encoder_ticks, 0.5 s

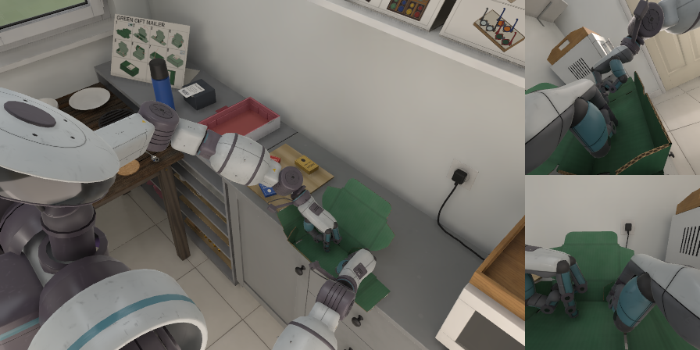R joints 16 11 -13 99 13 -34 36, 718 -84 832, 44 50 -75, 90 -25 35, 0, tips 30 54 100, 26 58 153, 8 54 93. L joints 80 34 -103 77 -36 27 96, 701 8 818, 6 -31 -95, -19 93 -32, 0, tips 29 -54 100, 25 -62 154, 8 -54 93. Torso joints 547. Base. Camera 6 -515 1958, 46 56 -69, 76 -64 -1
2231,2168,1898,3179,2198,1664,2457,0,30,54,100,26,58,153,8,54,93,2962,2439,879,2926,1643,2357,3146,0,29,-54,100,25,-62,154,8,-54,93,547,0,0,2048

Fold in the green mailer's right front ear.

2259,2317,1862,3214,2364,1608,2400,0,30,55,100,26,58,154,8,54,93,2958,2430,873,2917,1638,2351,3145,0,29,-55,99,23,-75,157,9,-54,93,546,0,0,2048
